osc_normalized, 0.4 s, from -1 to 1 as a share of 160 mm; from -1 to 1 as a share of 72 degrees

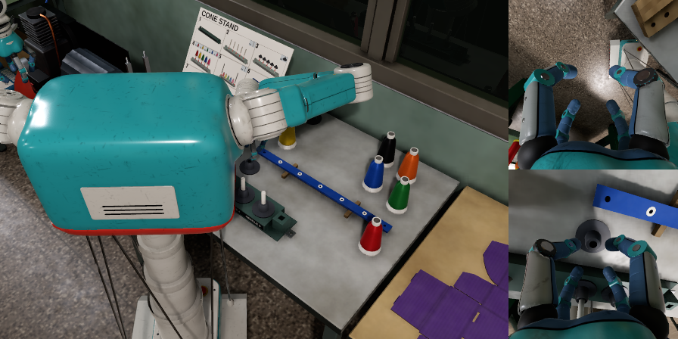R 292 -245 75, -1 -1 -100, -96 -28 1, 45, tips 0 -30 123, 29 0 123, 0 29 123, -29 0 123. L 359 394 325, 1 0 -100, 66 -75 0, 58, tips 0 35 123, 35 0 123, 0 -36 123, -36 0 123. Base. Camera -783 -255 1116, 69 0 -72, -1 -100 -1

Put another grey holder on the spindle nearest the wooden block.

[0.001, -0.001, -0.267, 0.000, 0.000, 0.000, 0.48, 0.000, 0.035, 0.000, -0.040, 0.000, 0.000, 0.000, -0.039, 0.000, 0.039, 0.000, 0.000, 0.000, 0.000, 0.000, 0.000, 0.000, 0.000, 0.08, 0.000, 0.000, 0.000, 0.000, 0.000, 0.000, 0.000, 0.000, 0.000, 0.000, 0.000, 0.000, 0.000, 0.000, 0.000]
